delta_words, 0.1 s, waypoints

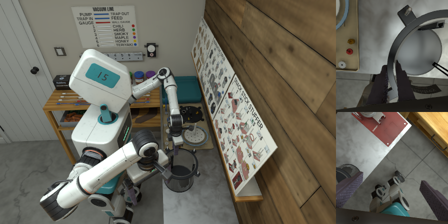R -66 702 378, 0 100 0, -81 0 -58, 128. L 37 991 776, 0 100 1, 25 1 -97, 16. Base. Camera 1997, 0 66 75, 100 1 0

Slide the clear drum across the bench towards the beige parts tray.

R left 1 tipaway 0 L left 6 down 1 away 22 tipnear 1 close 16 B500500500
